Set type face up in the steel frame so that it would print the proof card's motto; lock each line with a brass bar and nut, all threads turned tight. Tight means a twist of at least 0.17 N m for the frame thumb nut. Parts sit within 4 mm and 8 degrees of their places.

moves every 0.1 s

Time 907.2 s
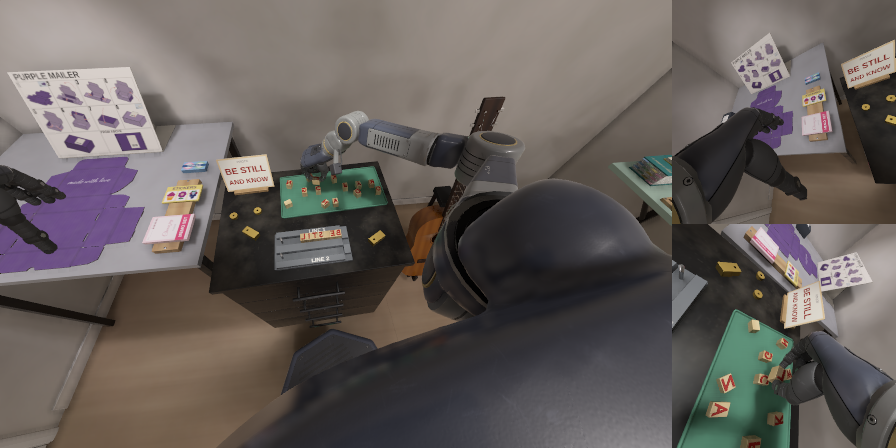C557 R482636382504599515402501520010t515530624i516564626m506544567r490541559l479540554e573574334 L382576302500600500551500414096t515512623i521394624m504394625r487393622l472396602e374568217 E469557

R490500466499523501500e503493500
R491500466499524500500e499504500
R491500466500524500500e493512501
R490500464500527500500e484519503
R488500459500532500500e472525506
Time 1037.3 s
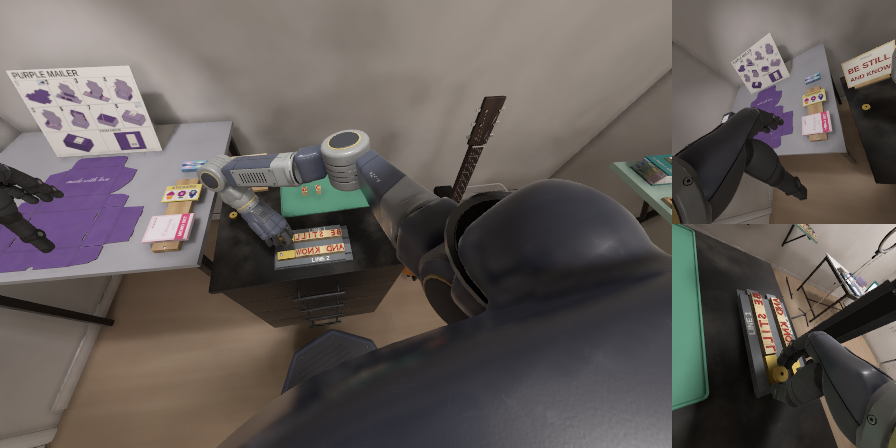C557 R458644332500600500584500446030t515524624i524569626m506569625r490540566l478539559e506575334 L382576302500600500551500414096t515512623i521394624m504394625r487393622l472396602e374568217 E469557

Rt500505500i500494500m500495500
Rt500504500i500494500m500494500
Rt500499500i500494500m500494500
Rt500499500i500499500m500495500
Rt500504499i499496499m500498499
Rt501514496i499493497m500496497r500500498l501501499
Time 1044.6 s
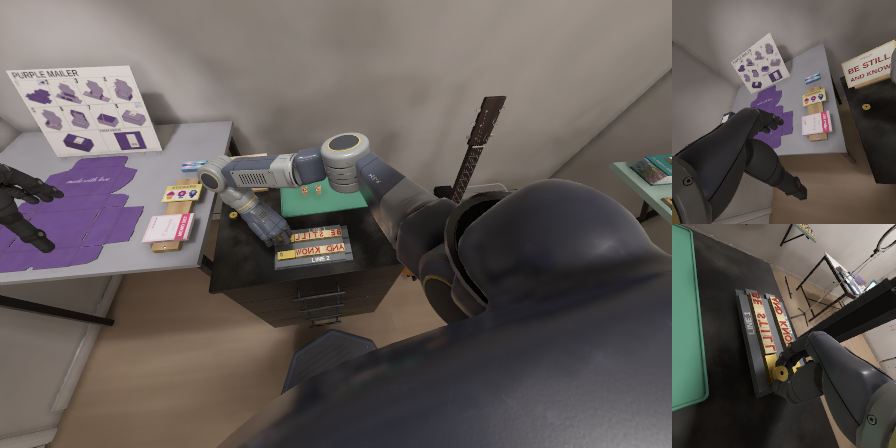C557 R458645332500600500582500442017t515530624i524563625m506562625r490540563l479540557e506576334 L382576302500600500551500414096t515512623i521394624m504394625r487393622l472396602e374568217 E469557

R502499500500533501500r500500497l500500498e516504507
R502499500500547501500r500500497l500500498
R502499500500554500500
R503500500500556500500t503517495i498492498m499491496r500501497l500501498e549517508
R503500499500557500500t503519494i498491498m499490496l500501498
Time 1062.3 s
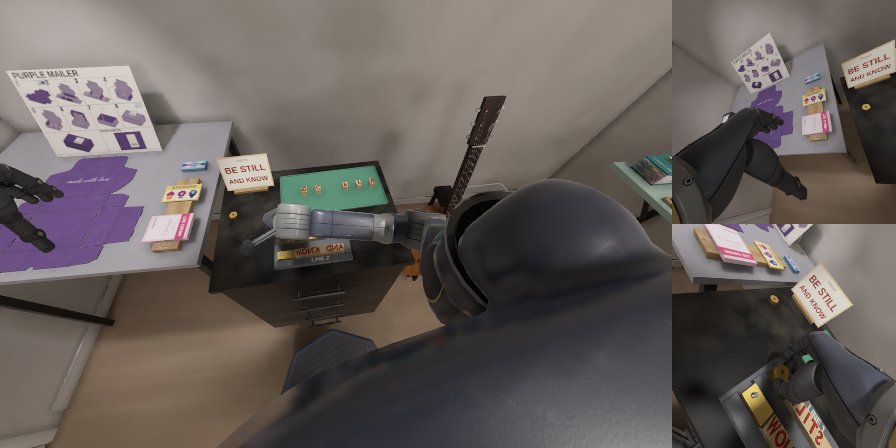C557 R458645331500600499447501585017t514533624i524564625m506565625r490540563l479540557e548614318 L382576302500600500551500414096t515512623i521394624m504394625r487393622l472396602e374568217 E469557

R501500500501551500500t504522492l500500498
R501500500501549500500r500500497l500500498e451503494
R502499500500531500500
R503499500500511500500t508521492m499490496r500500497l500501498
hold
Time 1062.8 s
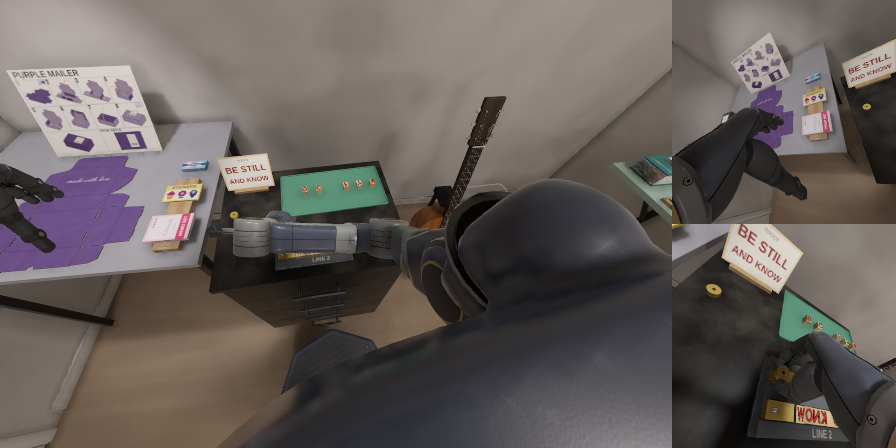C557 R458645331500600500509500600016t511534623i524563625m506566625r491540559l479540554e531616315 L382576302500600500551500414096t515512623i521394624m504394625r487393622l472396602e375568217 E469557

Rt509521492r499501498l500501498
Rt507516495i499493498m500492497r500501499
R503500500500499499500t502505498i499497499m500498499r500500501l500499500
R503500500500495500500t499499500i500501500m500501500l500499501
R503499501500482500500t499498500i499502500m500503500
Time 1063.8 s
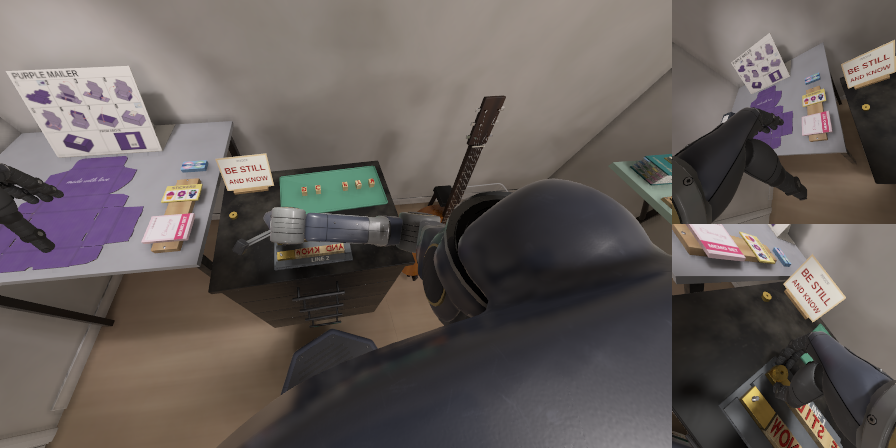C557 R458645332501600500444500583029t513526624i524570625m506570625r491540560l479539555e549614318 L382576302500600500551500414096t515512623i521394624m504394625r487393622l472396602e374568217 E469557

R501499498500482501500r500500504l500500502
Rt501499500m501500501r500501503l500500502
Rr500500502
Rr500500502l500500502
Rt501505500i500496500m500496500
Ri500495500m500494500
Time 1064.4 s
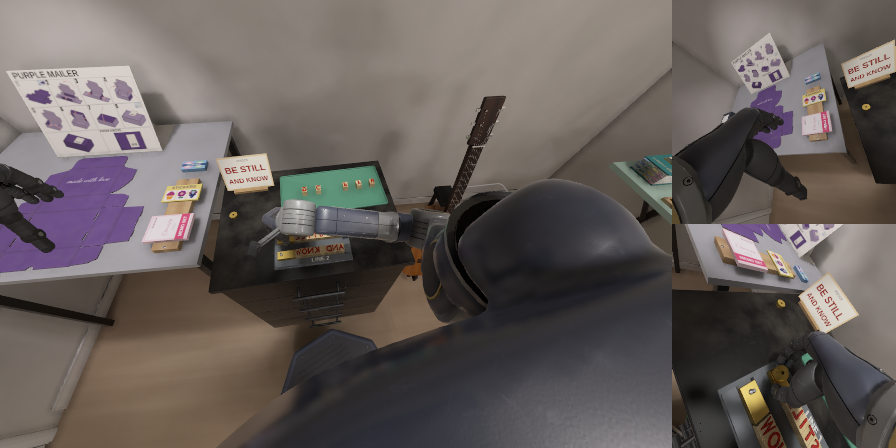C557 R459645331500600500432500573030t514524624i524569625m507570626r490540565l478539559e554612318 L382576302500600500551500414096t515512623i521394624m504394625r487393622l472396602e374568217 E469557

Ri500495500
Rt500504500i500495500m500494500
Rt500504500i500499500m500500499
Rt500504500
Rt500504499i499497499m500496498
Rt501512496i499491498m499490497r500500498l501500498
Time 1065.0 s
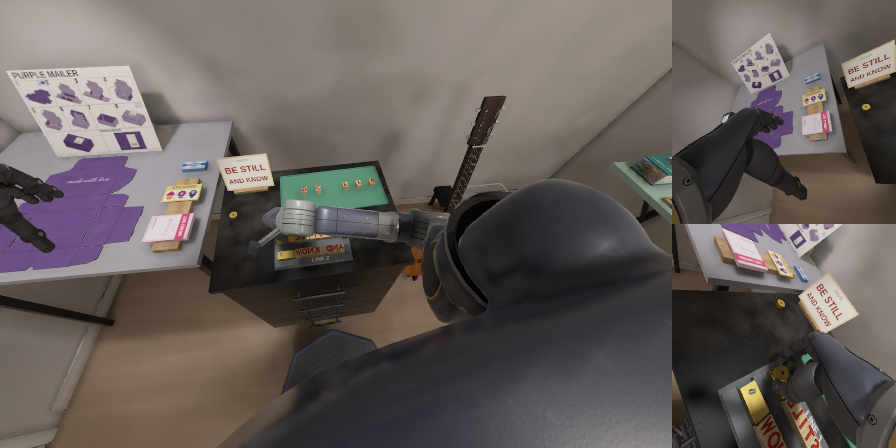C557 R459645331500600500432500573020t515531624i524565626m507566625r490540566l478539559e554612318 L382576302500600500551500414096t515512623i521394624m504394625r487393622l472396602e374568217 E469557

Rt501515495i498489497m499488497r500500497
Rt501516494m499489496l501501497
R501500499500504500500t501518494i498489497m500489496r500500497
R501500499500522500500t501515495i499491497m500491496r500500497l500500498e480507497
R501499499500542500500t501515495l500500498
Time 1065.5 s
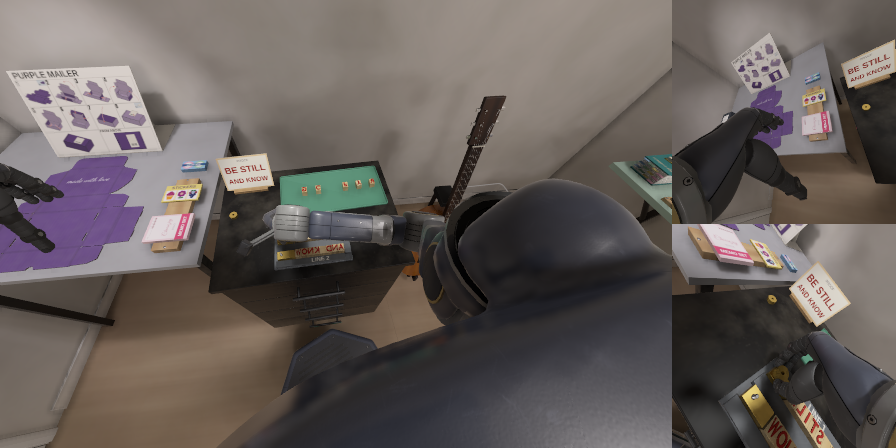C557 R458645331500600500450500587016t513532624i524563625m506564625r491540561l479540555e550614318 L382576302500600500551500414096t515512623i521394624m504394625r487393622l472396602e374568217 E469557

R501500499500551500500r500500497l500500498e450510493
R501500499500549500500t505518494i498491497m500489496l500501498
R502499499500531500500t508519493i497490497m499486495r500501497l500501498
Rt511520493m499485494l500501498
R504499499500502499500t512520493l500501498
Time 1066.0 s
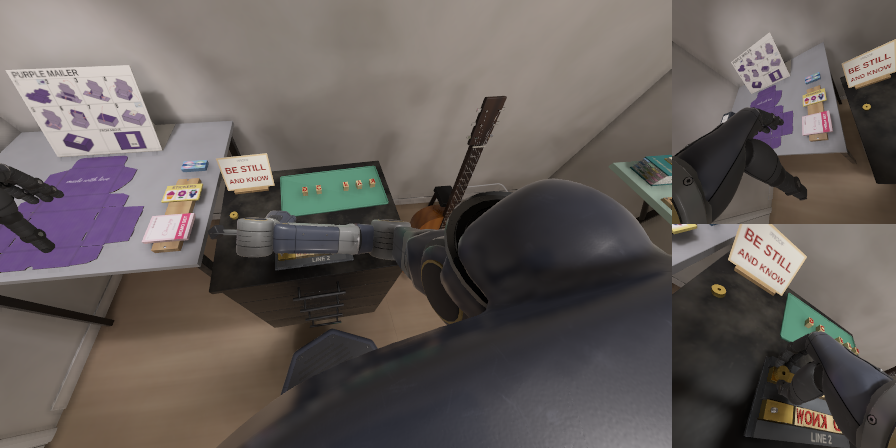C557 R458645331499600500504500600015t509533623i524562625m506565626r491541558l479541552e532617314 L382576302500600500551500414096t515512623i521394624m504394625r487393622l472396602e374568217 E469557

Rt512520493r499501499
hold
Rt509515495i498492497m499488495
Rt503505499i499497499m500496499r501500500
Rt500499500i500501500m500501500
Rt500498500i500502500m500502500
Rt500497500i500503500m500503500
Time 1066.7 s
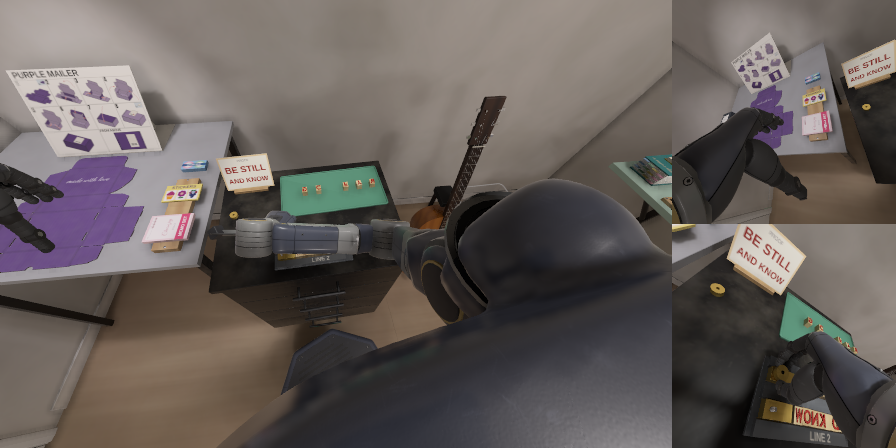C557 R459645331500600500505500600019t510532623i525565626m507567626r491541557l478541551e532617315 L382576302500600500551500414096t515512623i521394624m504394625r487393622l472396602e374568217 E469557

R502500500t500496500i499503500m500504500
Rt502492501i499506500m500506500r499500503l500499504
Rt504492501i499507500m500504500r499499504l500499503
Rt504494501i499504500m500501499l500498506
Rt503497500r500499506
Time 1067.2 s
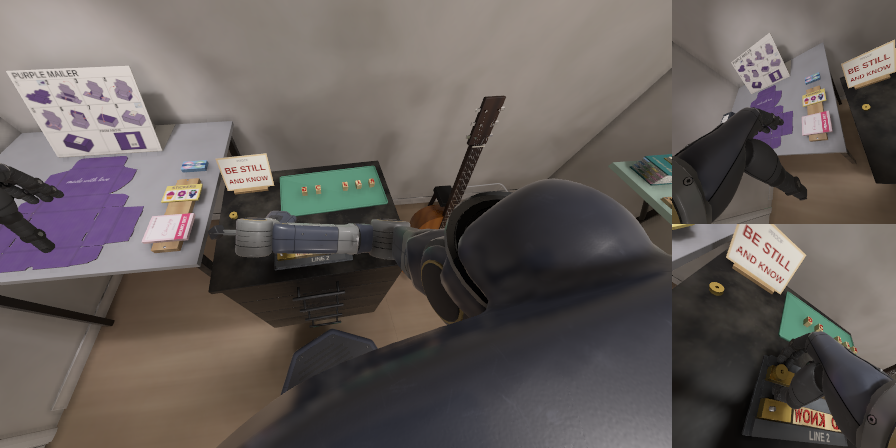C557 R459645331500600500505500600035t513523624i524573626m507573626r490541561l478540555e531617315 L382576302500600500551500414096t515512623i521394624m504394625r487393622l472396602e374568217 E469557

R501498500l500500503
R501490500r500500504l501500502
R499481501500499501500
R490476506500492500500
R479476512500483500500l500500501e491481520
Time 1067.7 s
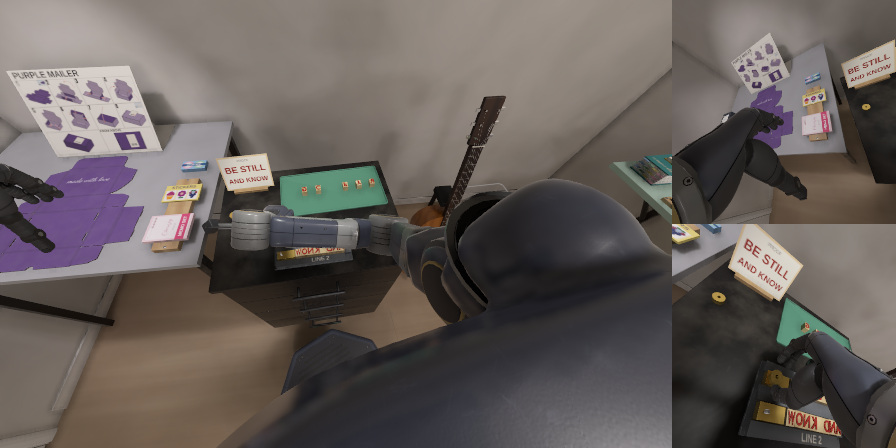C557 R456638333500600500500500600035t514522624i523572625m507572625r490540566l479539559e529614318 L382576302500600500551500414096t515512623i521394624m504394625r487393622l472396602e374568217 E469557

R467487519500474500500
R460500524500468500500
R457507525500466501500
R457509525500465501500
R457510525500465501500e491480514
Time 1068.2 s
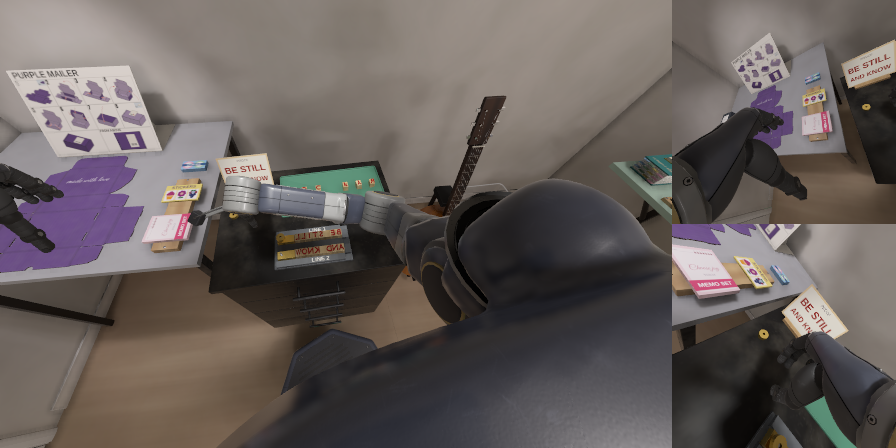C557 R435637345501600500445501583035t514522624i523572625m507572625r490540566l479539559e526604326 L382576302500600500551500414096t515512623i521394624m504394625r487393622l472396602e374568217 E469557

R457510525500466501500
R462511523500470501500
R469511519500475502500
R479511512500483502500
R489510507500491502500
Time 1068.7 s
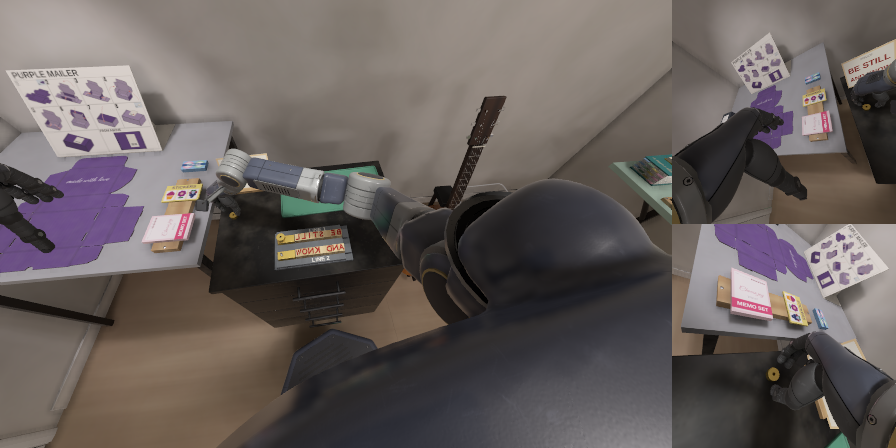C557 R416643356501600499411501546035t514522624i523572625m507572625r490540566l479539559e516595330 L382576302500600500551500414096t515512623i521394624m504394625r487393622l472396602e374568217 E469557

R497507503501496501500
R501504500
hold
hold
hold
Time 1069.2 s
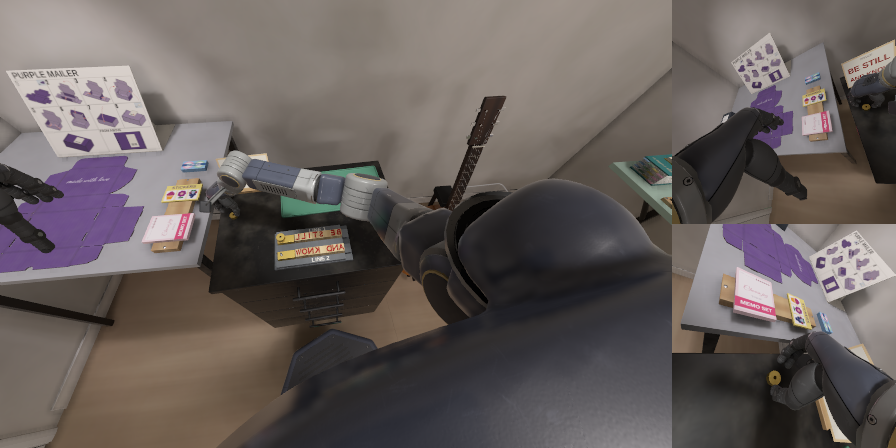C557 R414646357500600500410500543035t514522624i523572625m507572625r490540566l479539559e515596329 L382576302500600500551500414096t515512623i521394624m504394625r487393622l472396602e374568217 E469557

R503502499
R505505498
R504509498
R502511499
R501510499
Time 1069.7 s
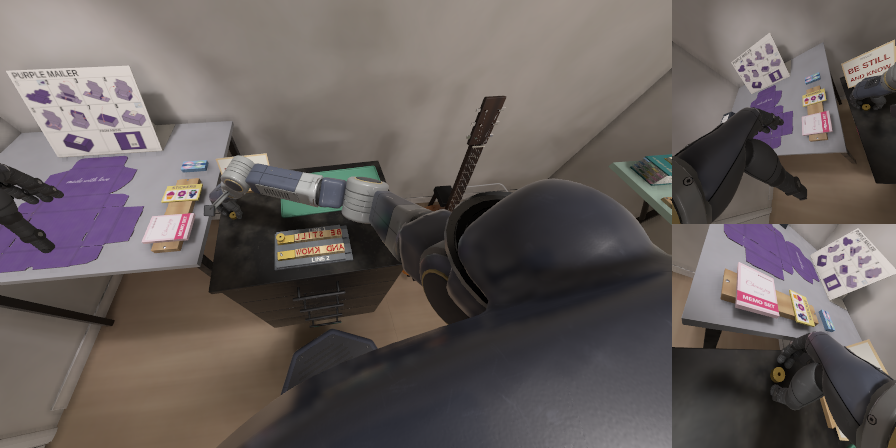C557 R415649356500600500410500543035t514522624i523572625m507572625r490540566l479539559e516598328 L382576302500600500551500414096t515512623i521394624m504394625r487393622l472396602e374568217 E469557

R501507499
R501503499
hold
hold
Rt501503500i500495500m500496500
Rt501504500m500495500
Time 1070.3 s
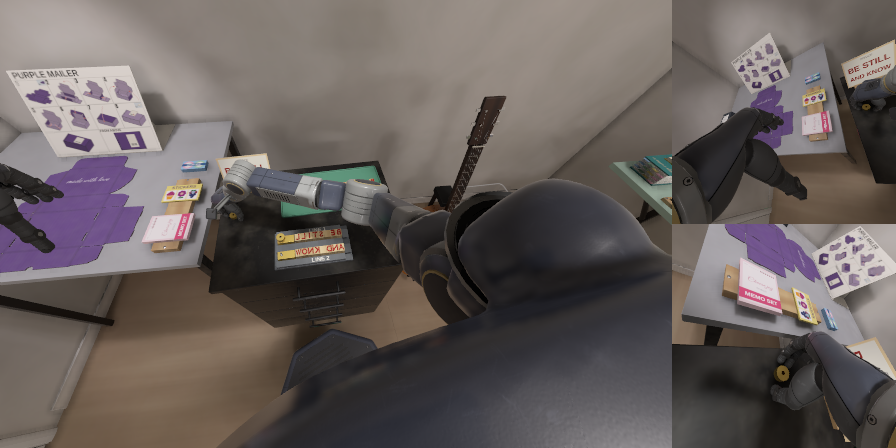C557 R415652356500600500410500543034t514522624i523572626m507571625r490540566l479539559e516598328 L382576302500600500551500414096t515512623i521394624m504394625r487393622l472396602e374568217 E469557

Ri500495500
Rt500503500i500494500m500495500
Rt500503500i500495500m500495500
Rt500503500i500494500m500495500
Rt500503500i500494500m500495500
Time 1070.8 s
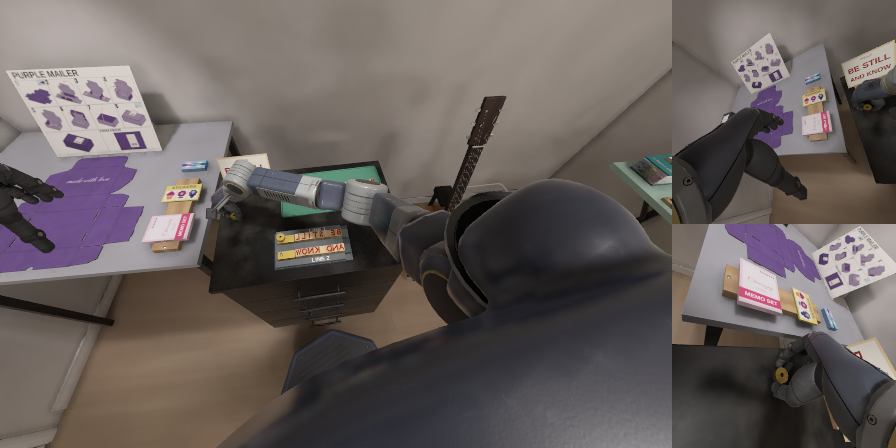C557 R415652356500600500410500543021t515527624i524563626m507564625r490540566l479539559e516598328 L382576302500600500551500414096t515512623i521394624m504394625r487393622l472396602e374568217 E469557

Rt500499500i500494500m499500500
Rt500501500i500499500m500499500
Rt501510498i499497498m500496498r500500499l500500499
Rt502519495i499494497m500492497r500500497l500500497
Rt501513497i499495498m500494498l501500497
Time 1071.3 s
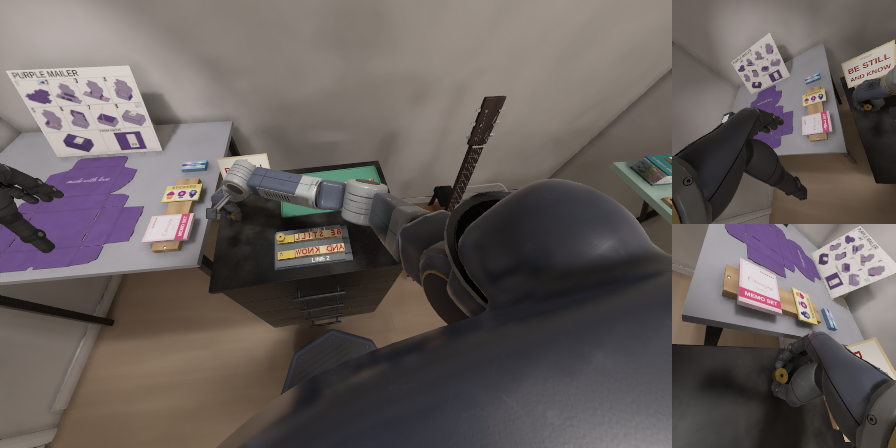C557 R415651356500600500410500543018t515528624i524560625m507562625r490540565l478540558e516598328 L382576302500600500551500414096t515512623i521394624m504394625r487393622l472396602e374568217 E469557

R501498500t501513496i499494498m499493497r500500497
R502490500t501514496i499493498r500500497l501501498
R502480499500498501500m499492497l500500498
R506471495500489501500r500500497l500500498e507490510
R511469491499478500500t501515496m500492497r500500497l500500498
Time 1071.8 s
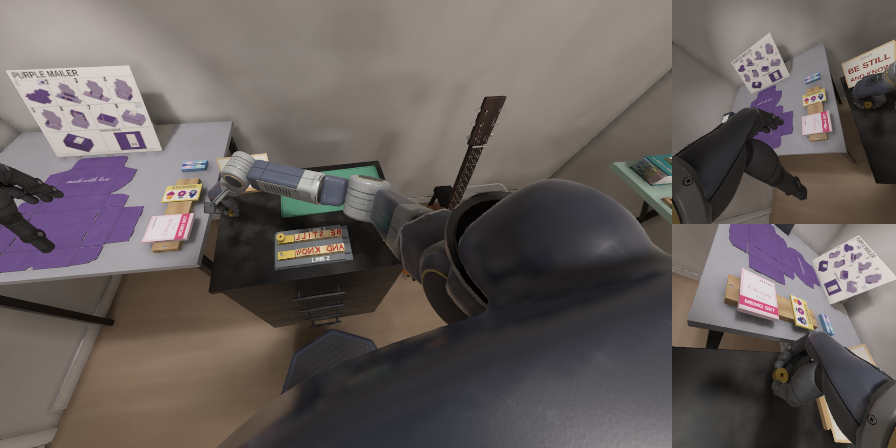C557 R416644355500600500407499536017t515529624i524560625m506562625r490540561l479540555e518596330 L382576302500600500551500414096t515512623i521394624m504394625r487393622l472396602e374568217 E469557

R516476489499470499500t501516495i498492497l500501498
R518486486500465500500t501518495i498491497m500491496r500501497l500501498
R519493485500463500500t502520494i498490497m500490496l500501498
R519496485500462500500
R518497485499462500500r499501499l500501499
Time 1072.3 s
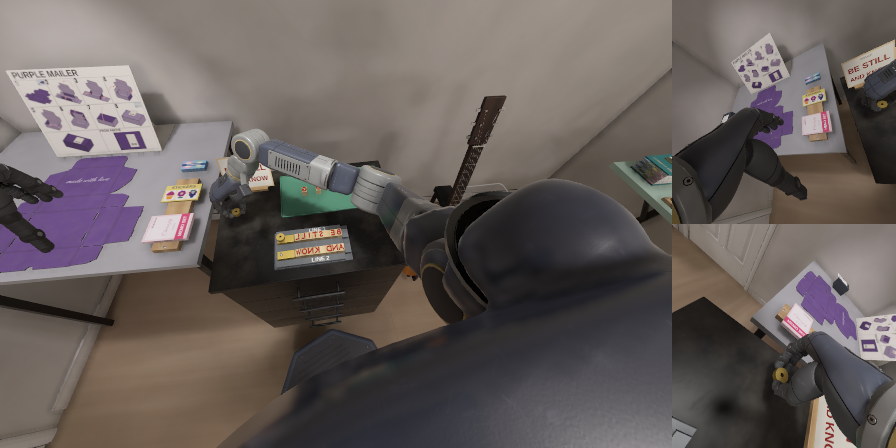C557 R425637348500600501404500473016t515529624i524560626m506562625r490541557l478541552e522594333 L382576302500600500551500414096t515512623i521394624m504394625r487393622l472396602e374568217 E469557

R518499485499462500500i498490496
R518500484500462500500e487489502
R518500485500463500500m499490495r500502499e485487502
R518499485500463500500e482487500
R519499485500463500500e481488499
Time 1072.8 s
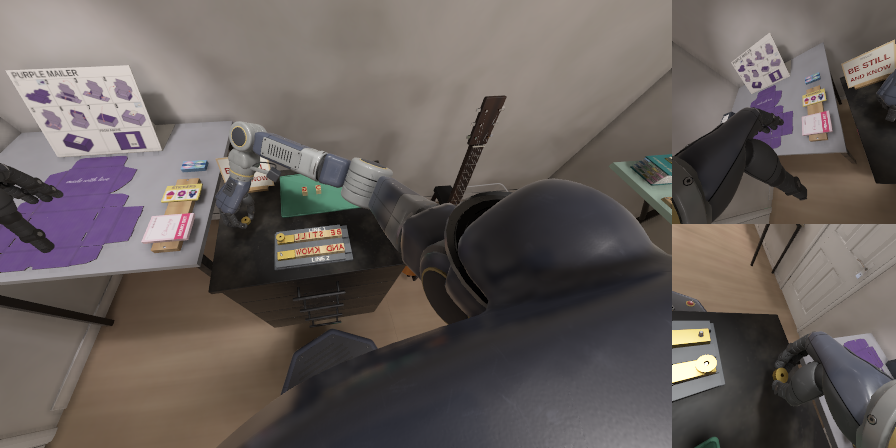C557 R434636340500600500445500417016t515529624i524559625m506561625r490543556l478542551e515589333 L382576302500600500551500414096t515512623i521394624m504394625r487393622l472396602e374568217 E469557

R519500485500463499500
R518500485500463499500
R518499485499463500500
R519500485500463500500
R519500485500463500500
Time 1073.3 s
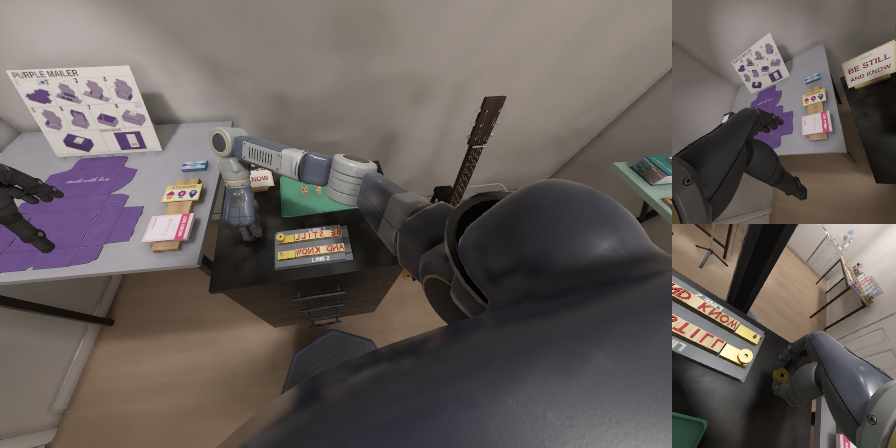C557 R444637332500600500512500401016t515529624i524559625m505561625r490543556l478542551e507585331 L382576302500600500551500414096t515512623i521394624m504394625r487393622l472396602e374568217 E469557

R518499485500462499500e488490498
R518499486500463499500e493484502
R518500485500463500500e496478506
R518501485500463500500e497473507
R518501486500464500500e495469506
